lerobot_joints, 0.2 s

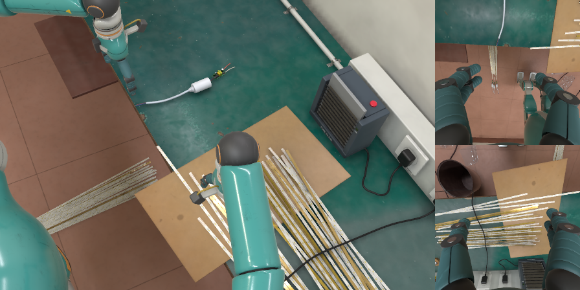R joints 138 56 -78 93 112 -98 -20, 507 -77 217, 0 0 -100, 0 100 0, 126, tips 0 -75 146, 12 74 147, -12 74 147. L joints 140 100 -83 111 -69 100 -47, 459 337 227, 8 0 -100, 0 -100 0, 94, tips 0 58 146, 12 -53 147, -12 -53 147. Torso joints 320. Camera 211 -423 1215, 30 42 -86, 87 -49 7
{"right_j1.pos": 138.5, "right_j2.pos": 56.0, "right_j3.pos": -78.1, "right_j4.pos": 93.4, "right_j5.pos": 111.9, "right_j6.pos": -97.8, "right_j7.pos": -20.4, "right_grip.pos": 100, "right_thumb_x.pos": 0.0, "right_thumb_y.pos": -74.9, "right_thumb_z.pos": 145.6, "right_index_x.pos": 11.5, "right_index_y.pos": 73.6, "right_index_z.pos": 146.7, "right_middle_x.pos": -11.5, "right_middle_y.pos": 73.6, "right_middle_z.pos": 146.7, "left_j1.pos": 139.7, "left_j2.pos": 99.5, "left_j3.pos": -83.1, "left_j4.pos": 110.9, "left_j5.pos": -69.3, "left_j6.pos": 99.6, "left_j7.pos": -46.8, "left_grip.pos": 74, "left_thumb_x.pos": 0.0, "left_thumb_y.pos": 57.7, "left_thumb_z.pos": 146.0, "left_index_x.pos": 11.5, "left_index_y.pos": -53.0, "left_index_z.pos": 146.9, "left_middle_x.pos": -11.5, "left_middle_y.pos": -53.0, "left_middle_z.pos": 146.9, "t1.pos": 320.2}

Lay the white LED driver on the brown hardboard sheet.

{"right_j1.pos": 137.7, "right_j2.pos": 62.2, "right_j3.pos": -78.4, "right_j4.pos": 96.5, "right_j5.pos": 112.1, "right_j6.pos": -98.3, "right_j7.pos": -23.6, "right_grip.pos": 100, "right_thumb_x.pos": 0.0, "right_thumb_y.pos": -74.9, "right_thumb_z.pos": 145.6, "right_index_x.pos": 11.5, "right_index_y.pos": 73.6, "right_index_z.pos": 146.8, "right_middle_x.pos": -11.5, "right_middle_y.pos": 73.6, "right_middle_z.pos": 146.8, "left_j1.pos": 135.9, "left_j2.pos": 95.4, "left_j3.pos": -85.2, "left_j4.pos": 105.3, "left_j5.pos": -74.6, "left_j6.pos": 92.7, "left_j7.pos": -50.2, "left_grip.pos": 63, "left_thumb_x.pos": 0.0, "left_thumb_y.pos": 51.7, "left_thumb_z.pos": 146.0, "left_index_x.pos": 11.5, "left_index_y.pos": -42.0, "left_index_z.pos": 146.9, "left_middle_x.pos": -11.5, "left_middle_y.pos": -42.0, "left_middle_z.pos": 146.9, "t1.pos": 320.2}
